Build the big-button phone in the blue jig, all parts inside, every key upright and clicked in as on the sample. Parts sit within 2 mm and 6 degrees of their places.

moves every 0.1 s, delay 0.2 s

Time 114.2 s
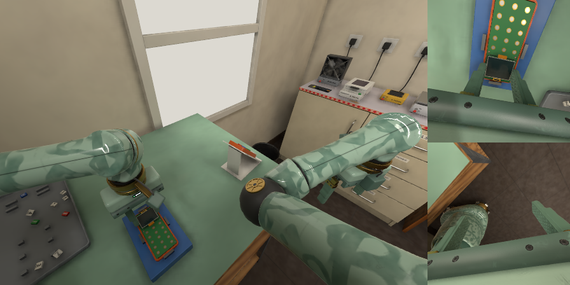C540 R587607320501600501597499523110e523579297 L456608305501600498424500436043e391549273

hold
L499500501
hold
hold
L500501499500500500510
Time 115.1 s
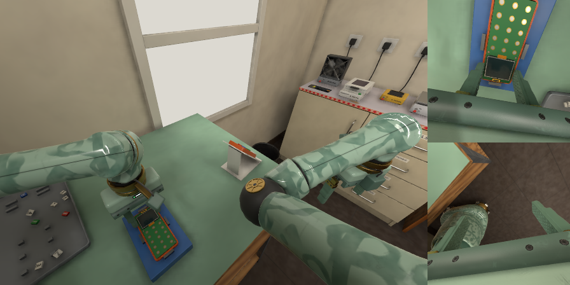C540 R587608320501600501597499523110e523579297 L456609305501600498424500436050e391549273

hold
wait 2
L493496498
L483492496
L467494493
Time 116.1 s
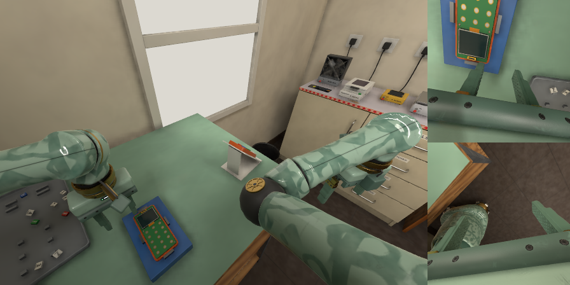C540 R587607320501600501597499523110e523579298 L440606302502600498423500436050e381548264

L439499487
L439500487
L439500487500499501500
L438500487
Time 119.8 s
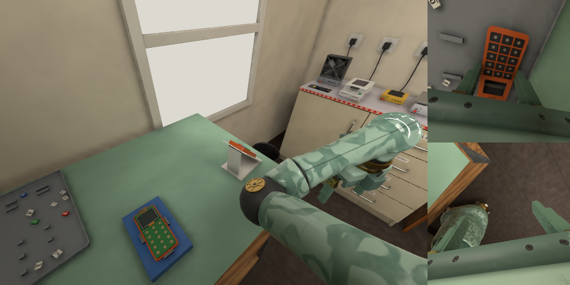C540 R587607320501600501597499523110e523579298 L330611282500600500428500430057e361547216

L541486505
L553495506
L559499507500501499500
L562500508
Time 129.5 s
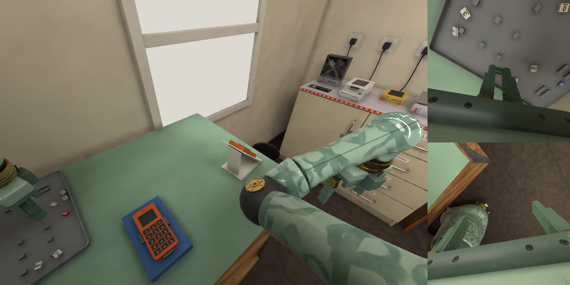C540 R587607320501600501597499523110e523578298 L395604304499600500411499546013e366553237

L555499493500547500500
L554499493500545500500
L555500493500545500500
L555500493499546500500
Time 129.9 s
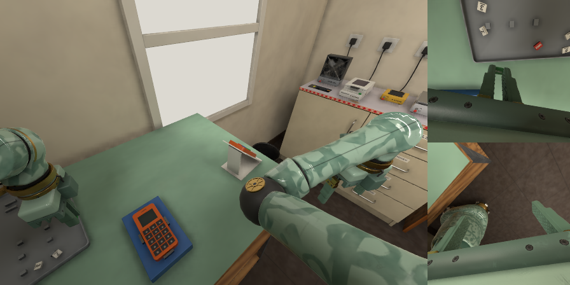C540 R587607320501600501597499523110e523578298 L419604301500600500463500593013e370557247

L555500493499546499500e529514533
L550500494500543499500e529515529
L544500494500541500500e529513526
L533500495500532500500
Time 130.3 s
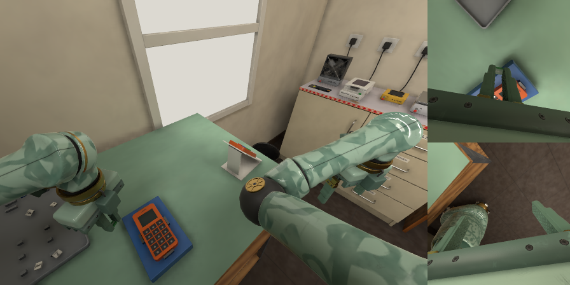C540 R587607320501600501597499523110e523579297 L443604298500600499532501595013e381561261

L523500497500522499500
L512503498500512499500
L504505499500504500500
hold
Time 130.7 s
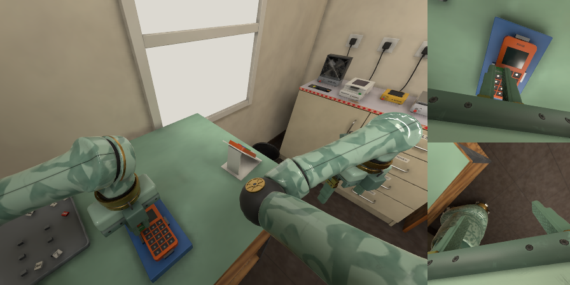C540 R587607320501600501597499523110e523579297 L458604296500600499574500568013e392566270

hold
hold
hold
hold
hold
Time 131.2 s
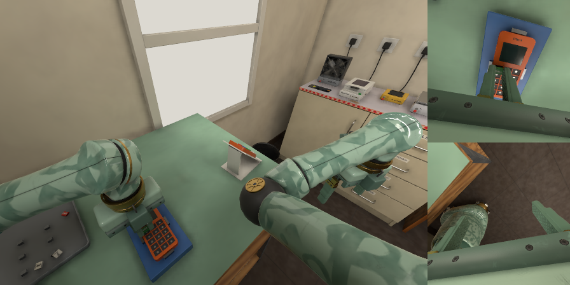C540 R587607320501600501597499523110e523579298 L459605295500600499576500565013e393567270

L499500499
hold
L500499499
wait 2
L500502499
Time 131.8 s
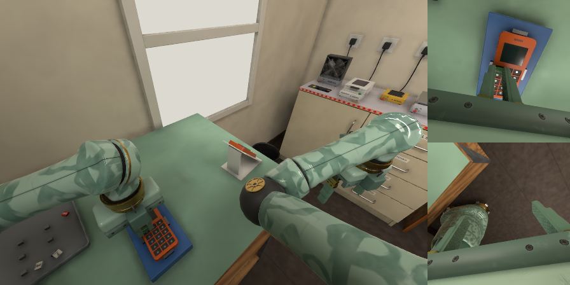C540 R587607320501600501597499523110e523579298 L459605295500600499576500565013e393567270

L500505499
L501505499
L501504500
L500505500
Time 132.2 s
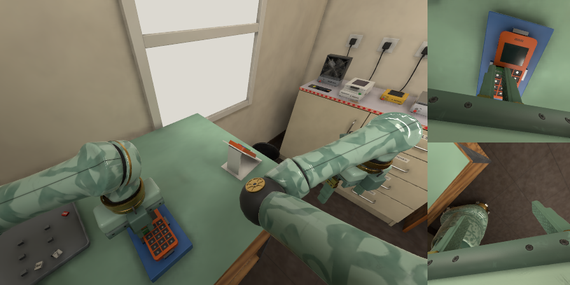C540 R587607320501600501597499523110e523579298 L459606295500600499576500565013e393568270

L500506499
L499507499
L500506499
L500503499
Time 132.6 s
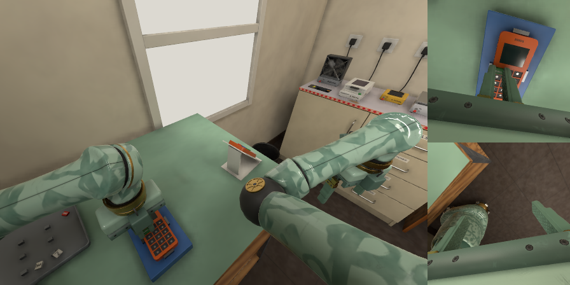C540 R587607320501600501597499523110e523579298 L459608295500600500576500565013e393569270

L500501499
L500500499
hold
hold
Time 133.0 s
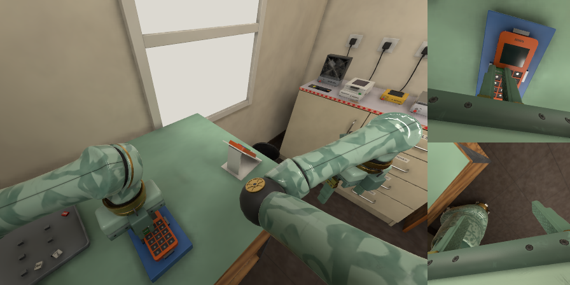C540 R587607320501600501597499523110e523579297 L459607295500600500576500565013e393569270

L500500500500500500510
L500500500500500500506
hold
hold
L499496499
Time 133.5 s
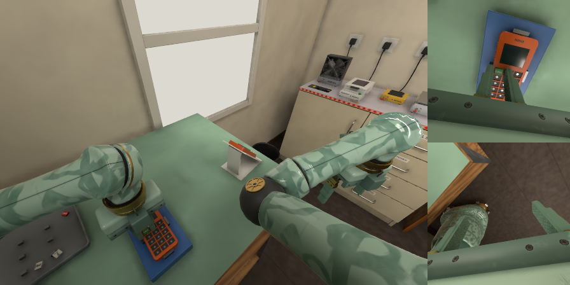C540 R587607320501600501597499523110e523579298 L459608295500600499576500565019e393569270

L498490500500498500500
L489489502501491499500
L476494504502480498500
L460498506502468497500e471498472
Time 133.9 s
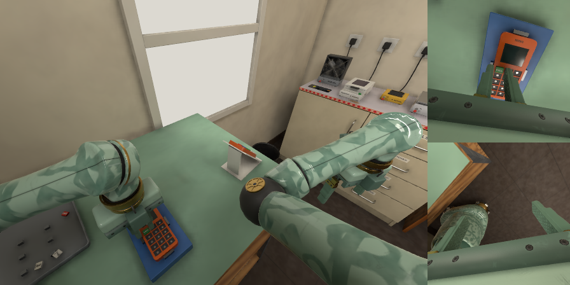C540 R587607320501600501597499523110e523579298 L458605295500600500574500567019e392567270

L447499509503459497500e466498462
L440500511504454498508e466494458
L436499512505451498500e470491458
L436499511505452499500e476490462
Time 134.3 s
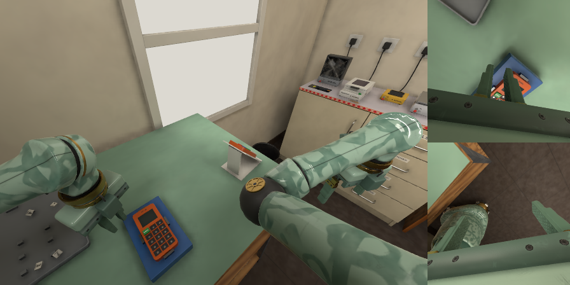C540 R587607320501600501597499523110e523579298 L439604299503600505530494595019e380565259

L434499512505451501500e481489467
L434499511505451502500
L434499510505451502500
L436499510505453503500
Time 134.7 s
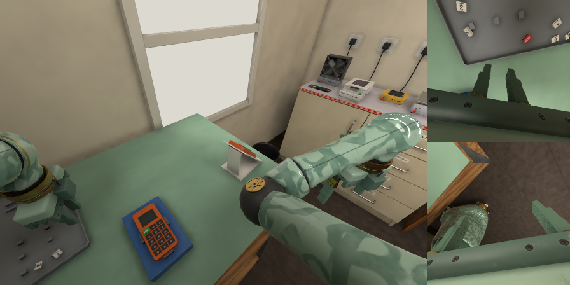C540 R587607320501600501597499523110e523579298 L410604305497599513457487589027e369561242

L439500509504454504500
L449503507503461504500
L463507505502471503500
L478510503501482503500
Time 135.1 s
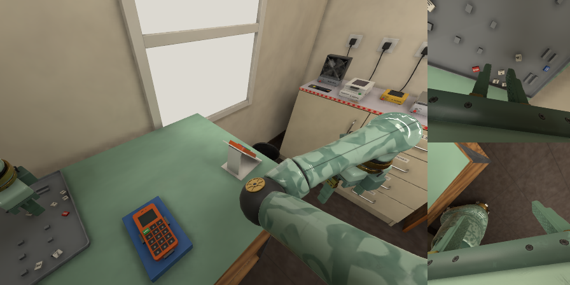C540 R587607320501600501597499523110e523579298 L383604309484598512410480539027e366557235

L491511501500493502500
L498508500500498501500
hold
hold
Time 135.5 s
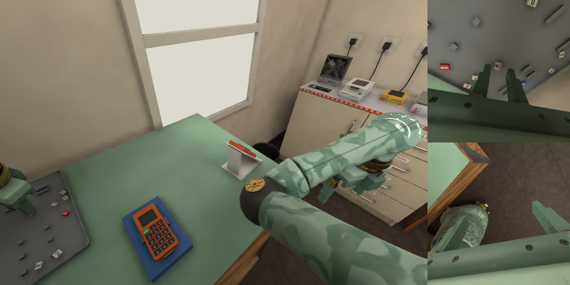C540 R587607320501600501597499523110e523579298 L374609311479597509404477517027e366557236

hold
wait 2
L502499500
hold
hold
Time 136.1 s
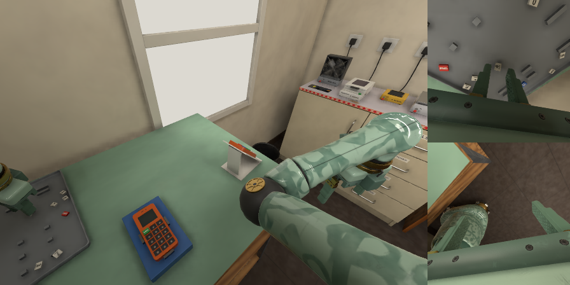C540 R587607320501600501597499523110e523579298 L374609311478597509404477516027e366558236

hold
L499504500501498498491
L498508501501496497500
L497509501501496498500
L499508500
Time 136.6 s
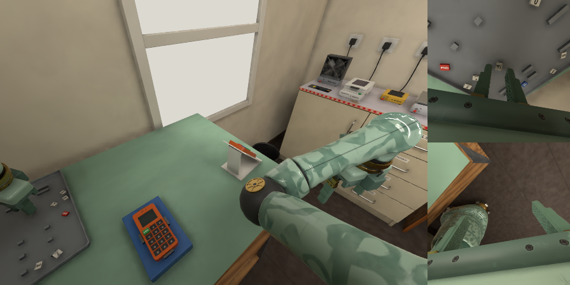C540 R587607320501600501597499523110e523579298 L374610311479597509404478515018e366558236

L499506500
L499505500
L499503500
L500501499500500500482
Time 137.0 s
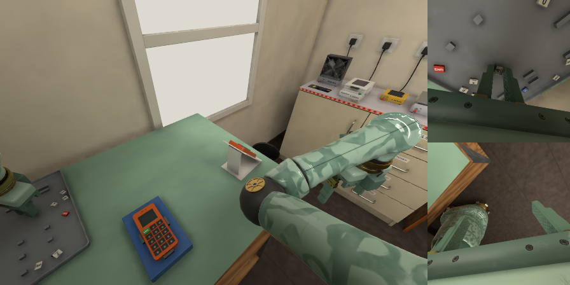C540 R587607320501600501597499523110e523579298 L374614312481598509403480511018e367560236

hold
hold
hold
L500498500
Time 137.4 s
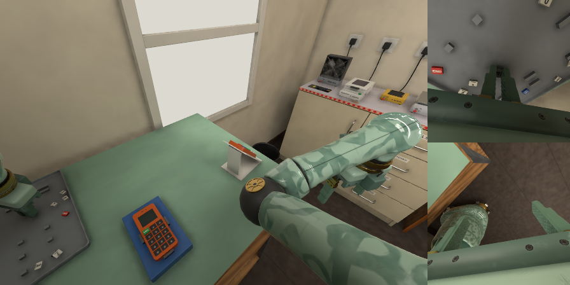C540 R587607320501600501597499523110e523579298 L374615311481598509403480511010e367560236

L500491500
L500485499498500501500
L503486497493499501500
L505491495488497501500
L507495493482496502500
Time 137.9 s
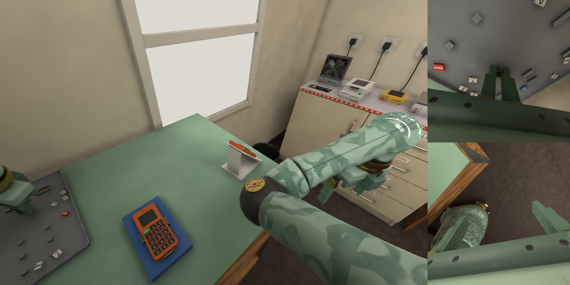C540 R587607320501600501597499523110e523579298 L373611311480598508403479512010e367559236

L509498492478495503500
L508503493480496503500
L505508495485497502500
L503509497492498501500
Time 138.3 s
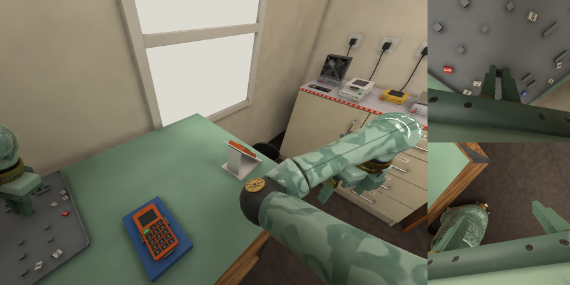C540 R587607320501600501597499523110e523579298 L376609309478596483403480511011e371556247

L502509498
L501507499
L500505499500500500500
hold
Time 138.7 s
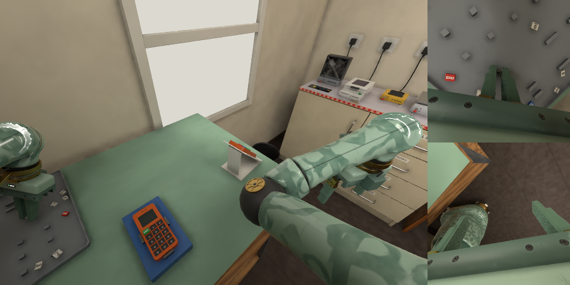C540 R587607320501600501597499523110e523579297 L378613307476592468403479512010e374556254

hold
hold
L500500500500500500510
L500500500500500500508
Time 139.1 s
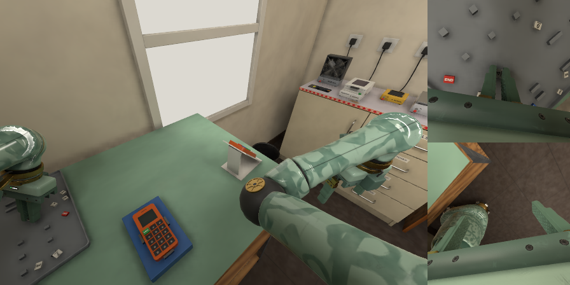C540 R587607320501600501597499523110e523579298 L378614307476592468403479512010e375557254

hold
hold
L500495499
L500489499501500499500
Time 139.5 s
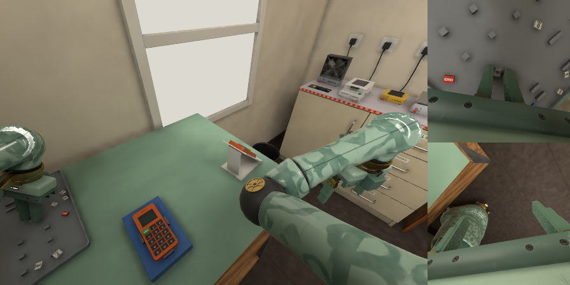C540 R587607320501600501597499523110e523579298 L378614307477592468403479512018e375557254

L500488500504501497508
L500492500508502494500
L500497499513502490500
L500500500517503487500
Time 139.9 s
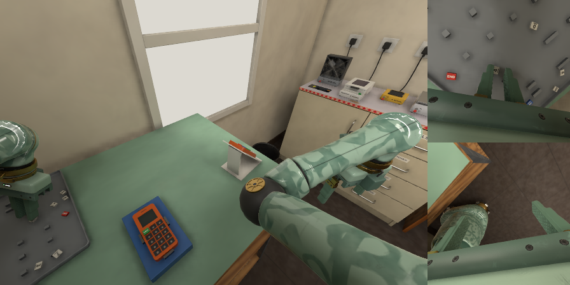C540 R587607320501600501597499523110e523579298 L378611307479594473402482512027e373555252

L500500500516503488500
L500500500512502490500
L500501500508501494500
L500504500504500497500
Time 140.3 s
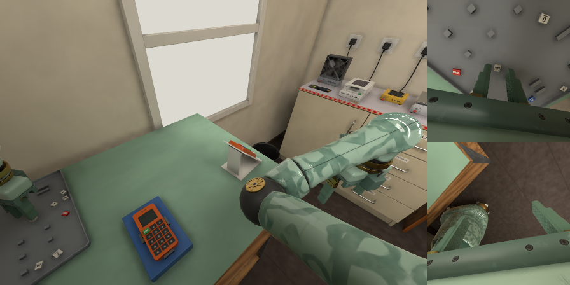C540 R587607320501600501597499523110e523579298 L378610307496600495401497513026e368558240

L500505500
hold
hold
hold
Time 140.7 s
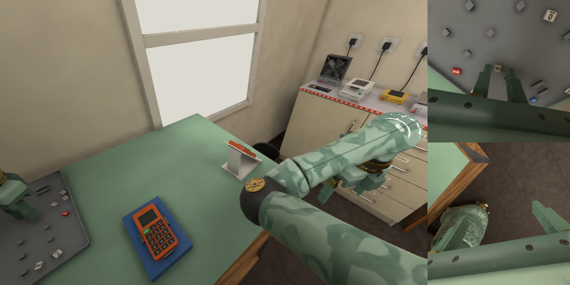C540 R587607320501600501597499523110e523579298 L378612308500600500401500513026e366559236

L501501500500500500491
L502504500500499500500
L502505500
L501504500
L500504499
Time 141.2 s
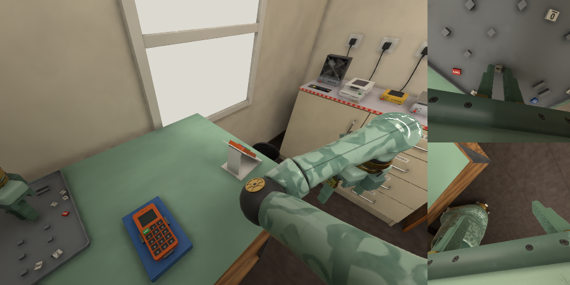C540 R587607320501600501597499523110e523579298 L378613308500600500401500513017e367559236

L500504499
hold
L500500500500500500483
L500500500
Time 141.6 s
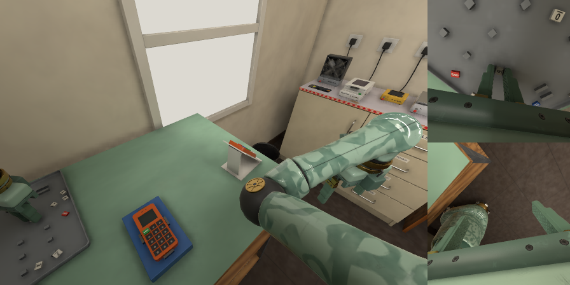C540 R587607320501600501597499523110e523579298 L378615308500600500401500513017e367560236

hold
hold
L500498499
L501489499500501500500
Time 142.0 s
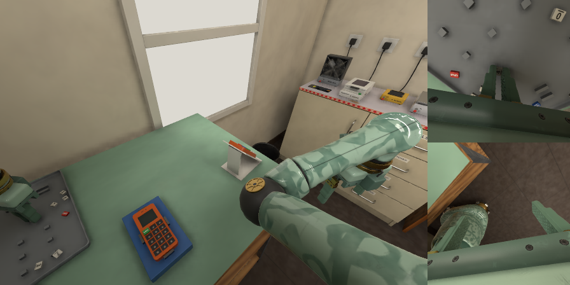C540 R587607320501600501597499523110e523579298 L378615308500600500401500513010e367560236

L502480499500503500500
L507474498500513500500
L513473497500524500500
L522483496499536500500
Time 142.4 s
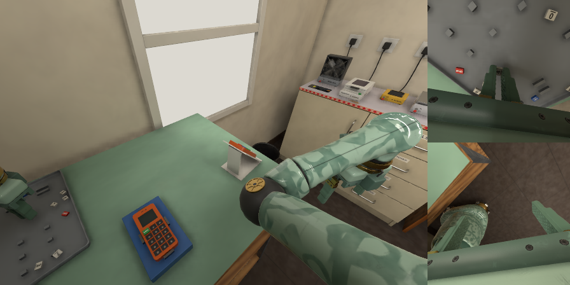C540 R587607320501600501597499523110e523579298 L379610308500600500402500517010e366558236

L530494494499545500500
L537500493500549500500
L540500492500549500500
L542499491500549500500e506512510
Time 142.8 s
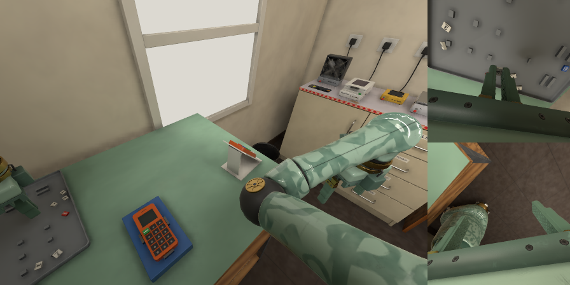C540 R587607320501600501597499523110e523579297 L390604305500600500428500570010e366557237

L544500491499550500500e508514513
L543500491499550500500
L543500491500550500500
L544500491500551500500
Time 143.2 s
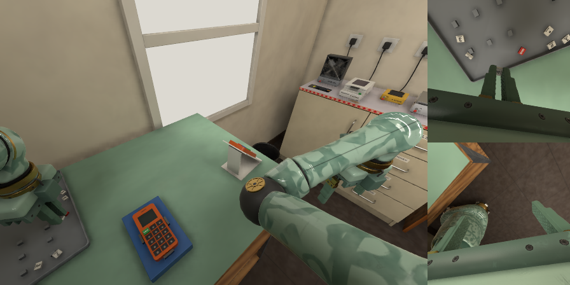C540 R587607320501600501597499523110e523578298 L408603301500600500496500600010e369562241

L543500491499550500500
L543500491499550500500e518515522
L543499492500550499500e520515522
L543499492500549499500e520507524
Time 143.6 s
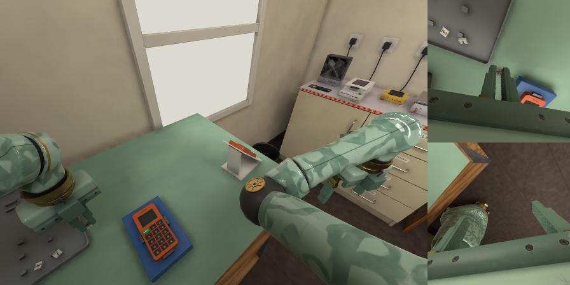C540 R587607320501600501597499523110e523578298 L427604297499600500568500573010e374566249

L543500491500549500500e520500525
L542500491500550500500e522501525
L540499492500550499500e523501524
L535499493500549499500e521499521
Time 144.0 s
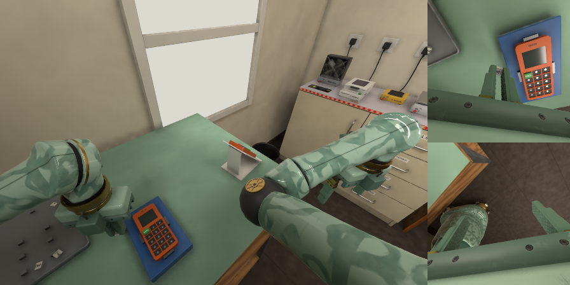C540 R587607320501600501597499523110e523579297 L446604294500600500600500506010e384570260

L528499494500545500500e519501516
L521499495500537500500e515501512
L515501496499527499500e511501508
L508503498499515499500
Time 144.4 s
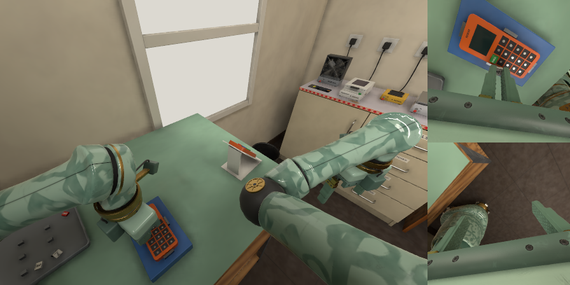C540 R587607320501600501597499523110e523579297 L461604290500600500579500438010e393570269

L503505499500506500500
hold
hold
hold
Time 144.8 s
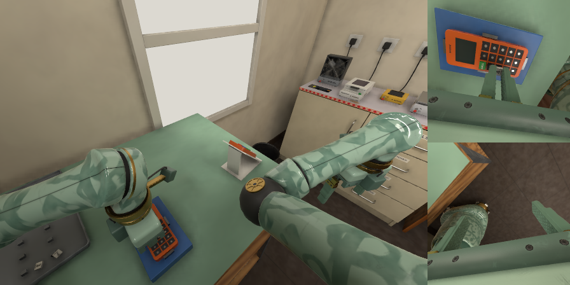C540 R587607320501600501597499523110e523579298 L464605290500600499565499424010e397571271

hold
hold
hold
L499500500
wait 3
L500502499500502500500
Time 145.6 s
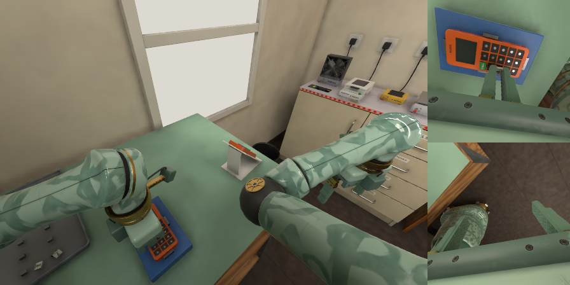C540 R587607320501600501597499523110e523579298 L463605290500600499565499424010e396572271

L500504499500503500500
L500505500500502500500
L500504500
L500505500
L500506499
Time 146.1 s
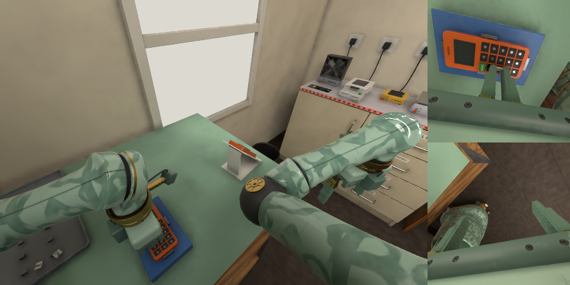C540 R587607320501600501597499523110e523579298 L463607290500600499563499422010e397573270

L500506499
hold
L500503499
L500501499
hold
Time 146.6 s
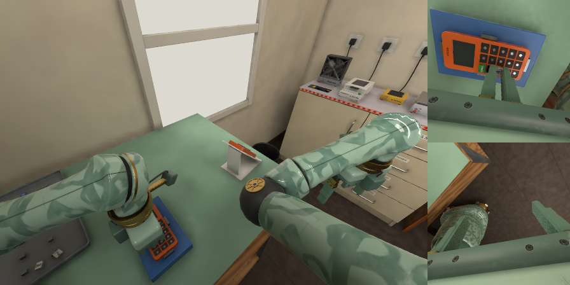C540 R587607320501600501597499523110e523579298 L463608290500600500563500422010e397574270

L500500499
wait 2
L500500499500500500510
L500500499500500500506
hold
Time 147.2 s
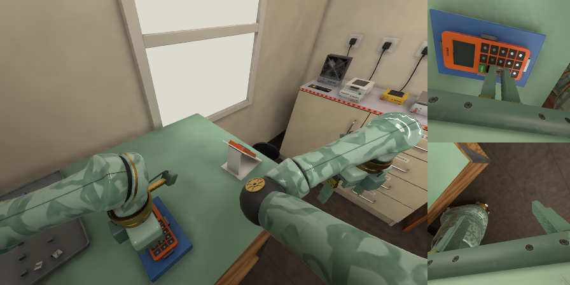C540 R587607320501600501597499523110e523579298 L463607290500600499563499422010e397574270

L500500500
L500497500
L499490500500499500500
L495489500501493499500
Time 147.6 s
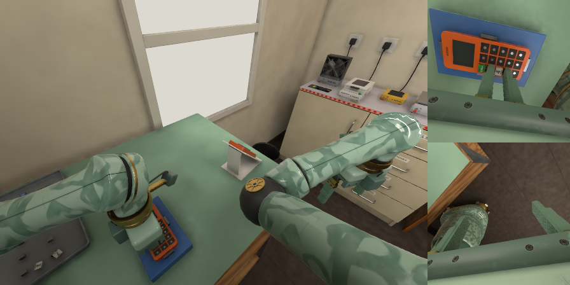C540 R587607320501600501597499523110e523579298 L463607290500600499563499422016e397573270

L488494500501483499500
L478497500501472499500
L469499501502462498500e472495477
L462500500503457498514e468495469
